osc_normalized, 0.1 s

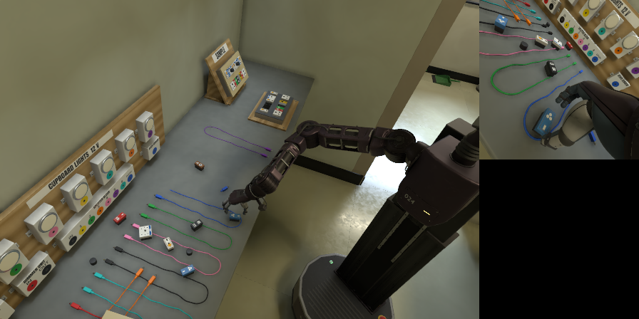R 524 -410 56, -1 0 -100, 78 -63 0, 56, tips 12 5 105, 20 73 105, 5 74 106, -8 34 55, -18 33 50. Base. Camera 980 130 1026, -45 -56 -70, -83 55 10

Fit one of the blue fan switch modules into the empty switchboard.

[0.000, 0.003, -0.044, 0.007, 0.000, 0.005, -0.39, 0.000, 0.000, 0.000, 0.000, 0.000, 0.000, 0.000, 0.000, 0.000, 0.000, 0.000, 0.000, 0.000, 0.000, 0.000, 0.000, 0.000, 0.000]
